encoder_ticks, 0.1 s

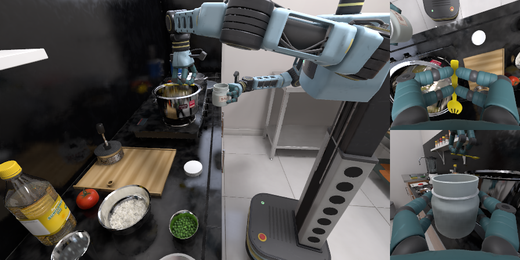R joints -7 37 -22 117 115 -29 6, 440 -49 208, 47 88 0, 88 -47 0, 71, tips 19 -43 130, 19 45 132, -19 45 131, -19 -43 131. L joints 107 22 -103 69 -71 93 130, 549 119 302, -6 1 -100, 9 100 1, 2, tips 19 8 107, 19 -10 109, -19 -9 109, -19 8 108. Torso joints 797. Base. Camera 291 756 535, 29 -79 -54, -95 -31 -5
1967,2471,1797,3375,3360,1714,2114,71,19,-43,130,19,45,132,-19,45,131,-19,-43,131,3266,2303,876,2836,1237,3101,3528,2,19,8,107,19,-10,109,-19,-9,109,-19,8,108,797,0,0,2048

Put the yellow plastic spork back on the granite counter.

1965,2471,1800,3375,3362,1712,2112,57,19,-11,124,19,-3,118,-19,-2,118,-19,2,118,3246,2432,848,2994,1200,3045,3549,0,19,4,105,18,0,101,-20,-2,103,-20,6,107,797,0,0,2048
